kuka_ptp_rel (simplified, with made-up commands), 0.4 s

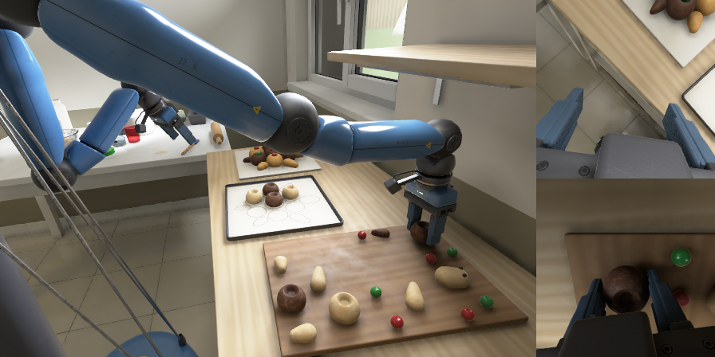R joints 26 49 35 0 -82 -1, 634 -484 39, 2 -1 -100, -42 -91 0, 50. L joints 6 -9 140 0 -100 0, 438 251 173, 52 5 -85, 10 -100 0, 94. Torso joints 680. Base. Camera 12 -675 459, 59 68 -43, 74 -67 -6

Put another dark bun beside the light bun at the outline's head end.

R: PTP_REL {A1 0.02, A2 -0.62, A3 3.21, A4 0.00, A5 -2.59, A6 -0.02}
R: GRIP(49.6)
